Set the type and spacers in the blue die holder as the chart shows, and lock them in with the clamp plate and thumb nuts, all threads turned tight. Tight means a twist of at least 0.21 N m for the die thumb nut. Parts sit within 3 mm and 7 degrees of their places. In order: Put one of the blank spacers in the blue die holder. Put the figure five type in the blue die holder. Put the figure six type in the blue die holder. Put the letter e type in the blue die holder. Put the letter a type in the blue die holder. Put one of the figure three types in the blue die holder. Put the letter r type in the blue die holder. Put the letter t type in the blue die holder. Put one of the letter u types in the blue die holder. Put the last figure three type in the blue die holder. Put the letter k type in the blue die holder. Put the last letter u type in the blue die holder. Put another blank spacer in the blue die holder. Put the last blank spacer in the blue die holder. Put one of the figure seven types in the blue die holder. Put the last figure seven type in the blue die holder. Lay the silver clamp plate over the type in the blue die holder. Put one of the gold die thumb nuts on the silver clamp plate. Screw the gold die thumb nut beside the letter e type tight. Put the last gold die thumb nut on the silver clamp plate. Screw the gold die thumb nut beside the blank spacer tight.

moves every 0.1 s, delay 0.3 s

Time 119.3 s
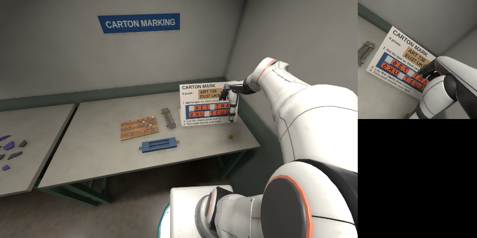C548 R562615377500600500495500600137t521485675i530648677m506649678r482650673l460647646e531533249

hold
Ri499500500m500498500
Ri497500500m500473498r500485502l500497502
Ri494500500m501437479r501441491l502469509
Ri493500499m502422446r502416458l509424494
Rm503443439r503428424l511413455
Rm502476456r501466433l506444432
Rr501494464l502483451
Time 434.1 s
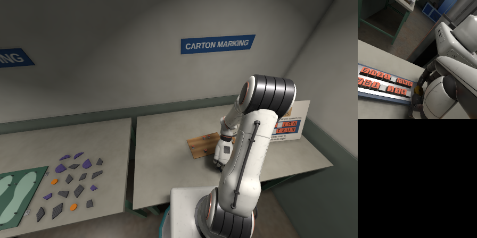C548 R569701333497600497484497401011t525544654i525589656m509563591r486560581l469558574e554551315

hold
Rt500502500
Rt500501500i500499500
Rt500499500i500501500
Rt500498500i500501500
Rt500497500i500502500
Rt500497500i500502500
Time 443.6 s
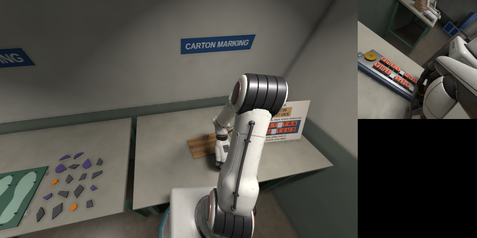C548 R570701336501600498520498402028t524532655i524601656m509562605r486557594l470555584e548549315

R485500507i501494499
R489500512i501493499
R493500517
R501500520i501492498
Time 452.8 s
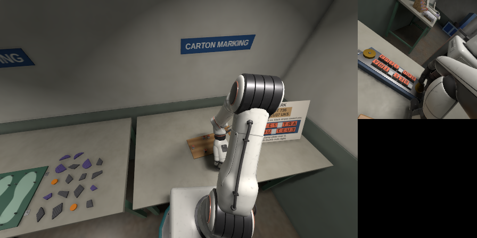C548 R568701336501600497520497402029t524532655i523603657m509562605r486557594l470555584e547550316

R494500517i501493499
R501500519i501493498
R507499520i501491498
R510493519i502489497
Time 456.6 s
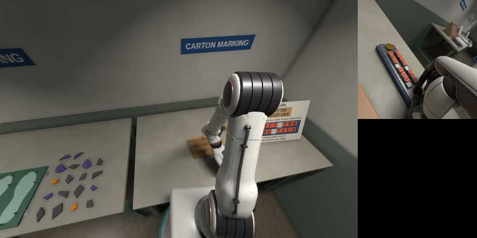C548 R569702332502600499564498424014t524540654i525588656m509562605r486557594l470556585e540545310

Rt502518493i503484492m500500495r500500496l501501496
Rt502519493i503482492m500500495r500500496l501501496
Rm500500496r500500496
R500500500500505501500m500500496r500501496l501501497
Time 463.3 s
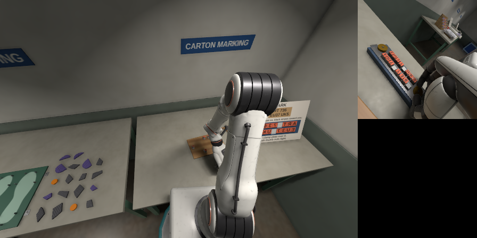C548 R568702332502600498549497413009t521544653i525587656m509561593r486558583l470558575e542547312

R499500500501519500500
R499500500501519500500
R498500500500519500500t509519493r500502499
R497500500500519500500
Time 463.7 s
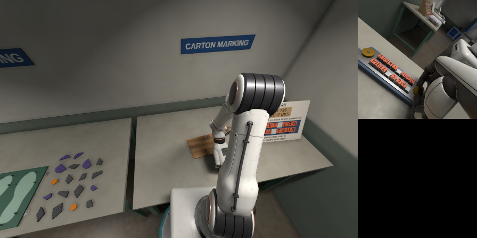C548 R568702332501600497525497403010t520544654i525587656m509562591r486559580l469559573e546549314

R499499500500493500500
hold
R496500499500495499500
Rt500516493
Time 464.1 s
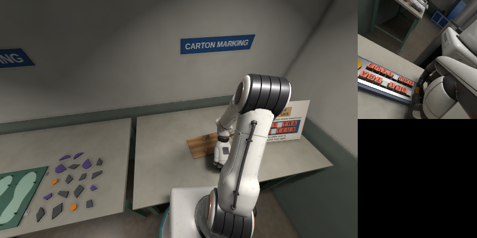C548 R569702332501600498499498400008t526546653i525586655m509564589r486561580l469559573e549550315

hold
hold
Rt499512495i502488494l500500499
Rt499508497i502492497
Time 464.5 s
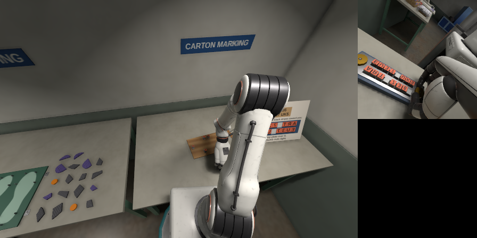C548 R569702332501600498511498401007t527546653i525585655m509564589r486561579l469559572e549549315

Rt500503499i501497499l501500500
Rt501500500i499500500l500500501
Rt500499500i499501500
Rt499498500i499501500
R498500500t499498500i500501500l501500500
Rt498495500i499506500m500499502r500499502l501499502
Rt497493500i499507500m500499508r500500505l500500504
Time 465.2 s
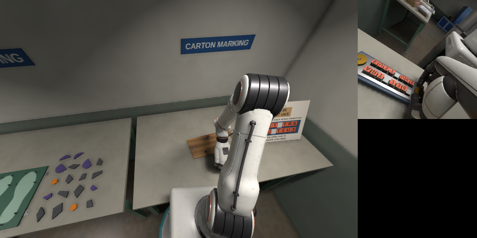C548 R569702332501600498511498401010t528544654i525588656m509564589r486562580l468559573e549549315

Rt496493501i499507500m500497510r500498506l500499505
Rt496495501i499505501m500498510r500495506l501499504
R500499499500498500500t497496501i499504501m499500508r500496506l502496505
R497497499500492500500t498497501i500502501r500499506l502498505
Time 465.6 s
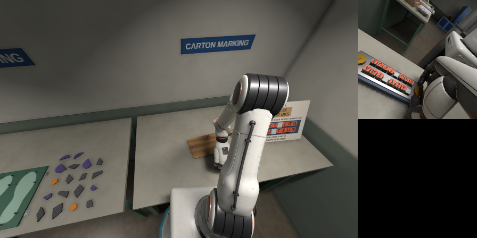C548 R569702332501600498511498401018t526539654i524594655m509562594r486561583l468559575e549549315

R495495499500485500500t499499501i500500501m500501503r500501505l501499505
R496496499500478500500t501503500i500500499m500500502r500500504l500500504
R499498499500473500500t502507499i500497499m501500500r500500501l500500501
R501499499500471500500t501503500i500497500m500500501r500500501l500500501
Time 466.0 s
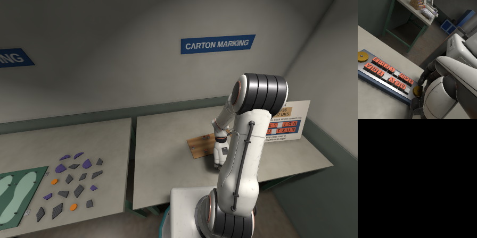C548 R568701332501600498523498403025t522534655i524598657m509562604r486557591l470556582e546548313

R501499499500473500500t501501499i500498500m500501500
R500499499500483499500t501502499i501497499m500500497r500500497l501501498
Rt501500500i500499500m500500501r500500501l501500500
Rt500499500i500498500m500500501r500500501
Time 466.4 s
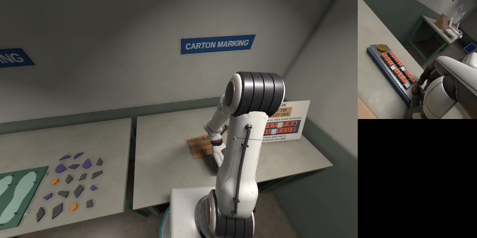C548 R568700332501600498556498417018t524539655i524595656m509562605r486557593l469555584e541546310

Rt500499501i500501501
Ri500501500l500500501
R501502499500500501500
R503504499
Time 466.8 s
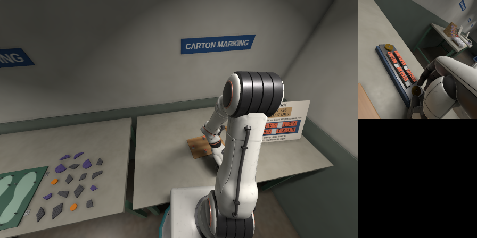C548 R568700332502600499565497424018t524539654i524594656m509562605r486557594l470555584e539544309

R503504499
R502502499
hold
Rt500499500
Rt500503500i500498500
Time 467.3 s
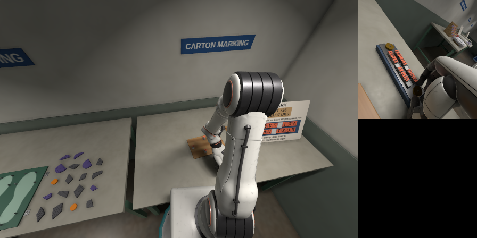C548 R568702332501600498565498424019t524539655i524595656m509562605r486557594l470556585e540545310

Rt500505500i500496500
hold
Ri500496500
Rt500497500i500496500
Ri500496501
Ri500496500
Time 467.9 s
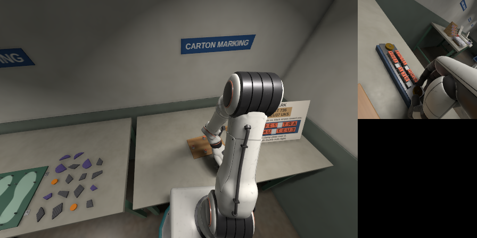C548 R569702332501600499565498424014t524542655i524592656m509562605r486557594l470556585e540545310

Rt500504499i500497499r500500499l500500499
Rt501513496i501491495m500500496r500500496l500500497
Rt502519493i503485492m500499495l501500496
Rt502519493i503483492r500500496l501501496
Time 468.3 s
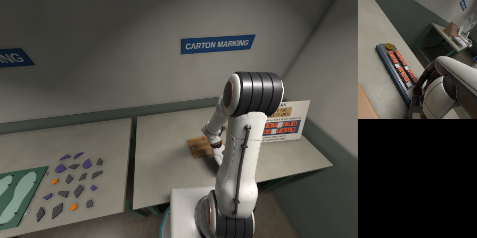C548 R569702332501600498564498424014t524540654i525588656m509562605r486557594l470555585e540545310

Rt502519493i503482492m500500495r500500496l501501496
R500500500500501500500m500500495r500500496
R500500500500508500500r500501496l501501497
R500500500500514501500m500500496r500501496l500501497
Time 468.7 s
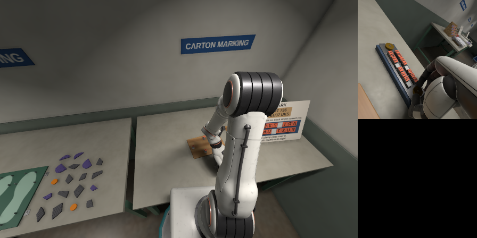C548 R569702332501600498564498424009t524544654i525587655m509561601r486557590l470556581e540545310

R500500500500517501500m500500496r500501496l500501497
R500500500500518500500
R500500500500518500500t505518492m500501496r499501497l500501497
R500500500500518500500
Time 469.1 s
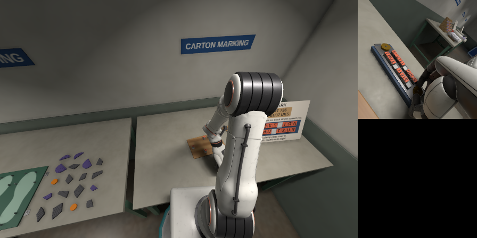C548 R568702332501600498555498417009t523545654i525587656m509561595r486558585l470557577e542546311

R500500500500518500500
R500500500500519500500t507518492m500502499r500502498l500501499
R499500500500519501500
R499500500500518501500
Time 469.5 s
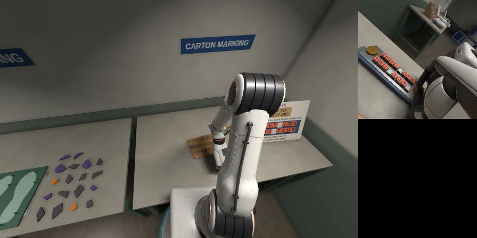C548 R568702332501600498531498405009t520545654i525587656m509562590r486559581l469559573e545548313

R500500501500519500500
R500500501500519500500
R500500501501519501500
R500500501501517501500
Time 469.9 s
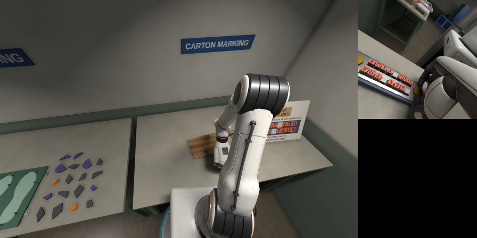C548 R568702332500600498504498400010t520545654i525587656m509564589r486560580l469560572e550550315

R500500501500511500500
hold
hold
Rt508517493i503485493r499501499
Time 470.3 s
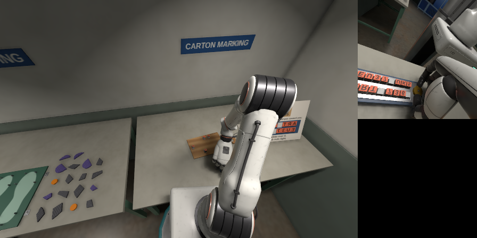C548 R568702332499600498478498402010t521545654i525587656m509564589r486560580l469560572e554551315

Rt506511496i502490496
Rt502504499i501496499r500500499
Rt499500500i499500500r501499500
R501500500t499499500i499501500
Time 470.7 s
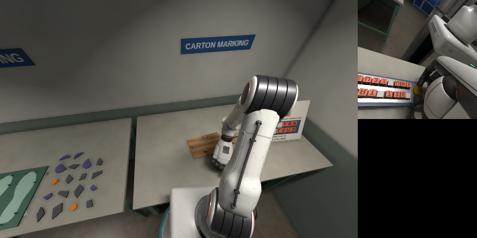C548 R568702332499600498475498403010t521545654i525587656m509564589r486560580l469560572e555551315

Rt500498500
Rt501497500i500501500
Rt501495500i500505500m500499502r500500502l500499502
Rt501495500i499506500m500499508r499499505
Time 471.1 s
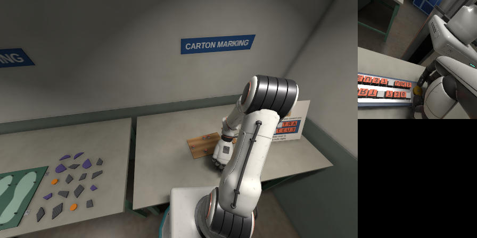C548 R568702333499600498474498403013t520543654i525589656m509564589r486560579l469560572e555551315

Rt502498500i499506500m500499508l501497507
Ri499504501m500500509r500498509l501498504
R500500499500499500500t502500501m500499508l501498507
R500497499500492500500t502500501m500499507r500500505l501499506
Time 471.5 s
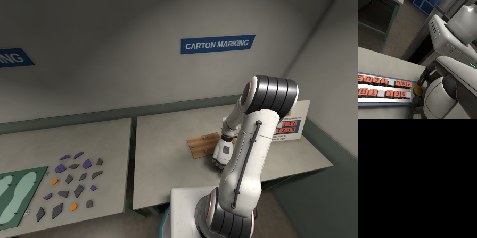C548 R568702333499600498474498403019t522538654i524594655m509563594r486559583l468559574e555551315

R500495498500483500500t502500501r500500503
R500496498500467500500i500499500r500500503
R500498498500453500500t500501500i500498500l500500501
R500499499500448499500t499500500
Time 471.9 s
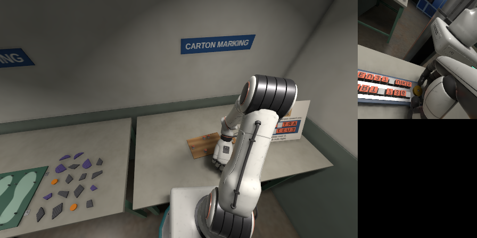C548 R568701333499600498483498402020t524538655i524597656m509562604r486558591l470556583e554550315

R500499499500451499500
R500499499500469499500
R500499499500489499500
R500500500
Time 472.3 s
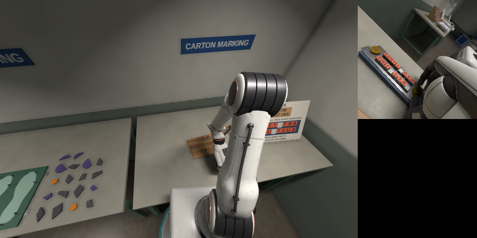C548 R569701332500600498549498413019t524539655i524595656m509562605r486558593l469556584e544546311

hold
hold
R500502499
R500504499
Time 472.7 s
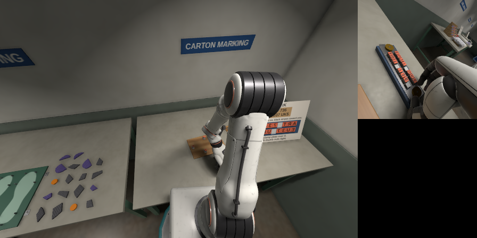C548 R568701332501600498564498424019t524538655i524595656m509562605r486558593l469556584e540544309

R500504500501500499500t501504500i501495500
hold
R501501499500500500500
R501501499t500502500i500495500
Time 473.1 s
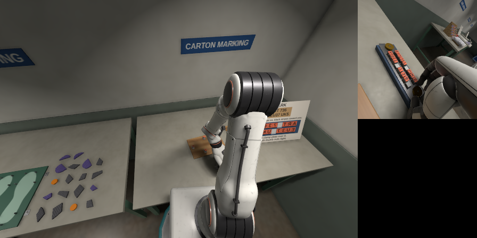C548 R568702332501600498564498423019t524539655i524595656m509562605r486558593l469556584e540545310

Rt500502500i500495500
Rt499497500
Rt500504498i501495498m500500499r500500499l501500499
Rt501512495i502488494m500500496r500500496l501501496
Rt502520492i503483491m500500495
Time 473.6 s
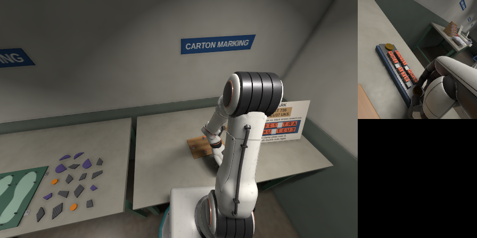C548 R569702332502600499564498423012t524542655i525588657m509562605r486558593l469556584e540545310

Rt502518493m500500495r500500496l501501496
Rt503519493i504482492m500500496r499500496l501501497
Rm500500496r499500496l501501497
R500500500500504500500m500500496r500501496l500501497
R500500500500511500500m500500496r500501496l500500497
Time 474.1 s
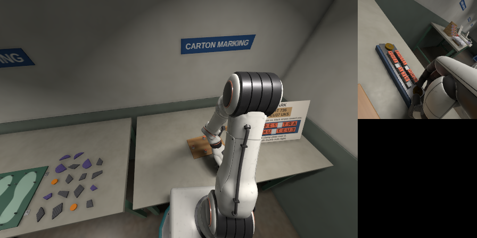C548 R569702332502600499564498423009t524544653i525587655m509562600r486558589l470557580e540545310

R501500500500516500500i501482491m500500496r500501496l500501497
R501500500500518501500m500500496r500501496l500501497
R500500500500518501500
R499500500500518500500m500501497r499502498l500501498
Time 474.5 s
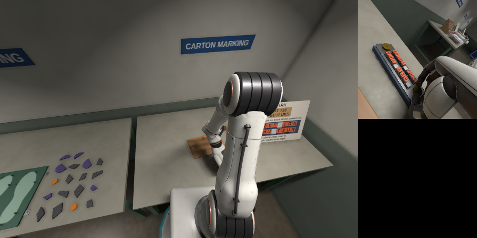C548 R568702332502600499558498419009t524544654i528586656m509562595r486558584l470558576e541546311

R499500500500519500500
R498500499500519500500t510519492m500502498r499502499
R500499499500500500500
R498499499
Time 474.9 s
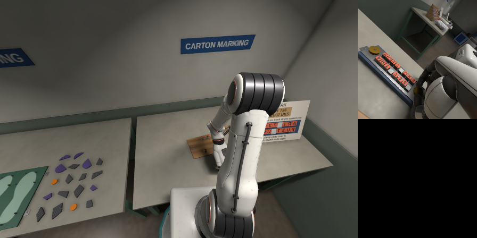C548 R569702332501600498535498406009t519544654i526587656m509562591r486559580l469559573e544548313

Rt501516493
hold
hold
hold
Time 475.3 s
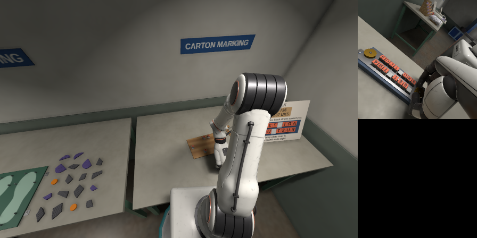C548 R569702332501600498529498404007t528547653i526585656m509564589r485561580l469560572e546548314

hold
Rt499511496i502486494r500501499
Rt499507498i501491496
Rt500503499i501496499r500500499
Rt500500499i501500500r500499500
R497500499t500499499i500501499
Rt500499499i500501499
Rt499498500i499501499
Rt499494502i499505500m500499503r500500502l500499502
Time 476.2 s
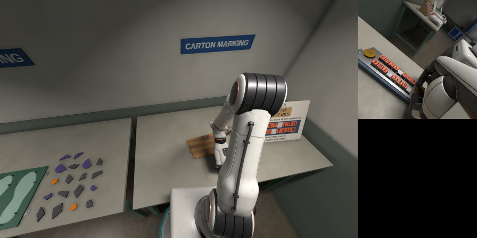C548 R569702332501600498528498404009t528545653i526587656m509564589r486560579l469560572e546548314

Rt497492502i498507500m500499508r500499505
Rt497494501i498507500m500499508l501497507
Rt497498500i499503500m499500509r500498509l501499504
R500500499500499500500m499500508r500499506l501498507
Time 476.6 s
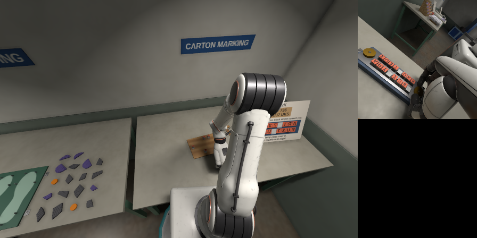C548 R569702332501600498528498404017t527540654i525593656m509563592r486560582l468559574e546548314

R498497499500492500500i500499500m500499507r500500505l501499506
R496495498500486500500i500499501m500499505r500500503
R496496498500489500500r500500503
Rl500500501
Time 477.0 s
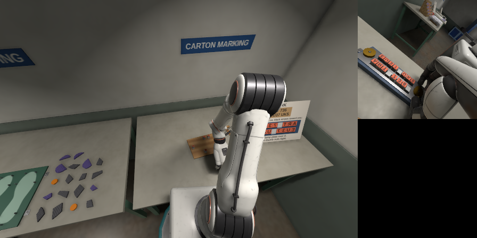C548 R568701332501600498533498406020t524538654i524596656m509563603r486558590l469556582e545548313

R500499500500499500500r500499502
hold
hold
hold
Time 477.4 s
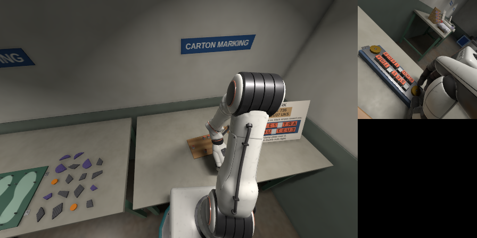C548 R568701332501600498542498409020t524538654i524595657m509562605r486558593l469556584e543546311

R502500500
R503501500t500502501i500497500
R503501500t501505501i501494500
Rt501504500
Rt501503500i501494500
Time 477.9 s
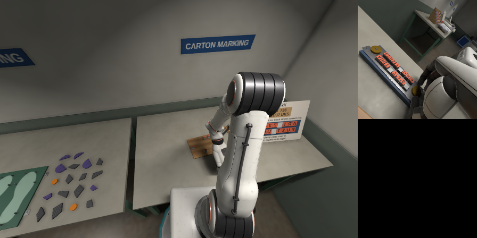C548 R568701332501600498543498410019t524538654i524595657m509562605r486557594l469556584e543546311

R500499499t500502500i500494500
Rt500498500i500499499
Rt500504497i501494496m500500498r500500498l501500499
Rt501511494i502488493m500500495r500500496l501501496
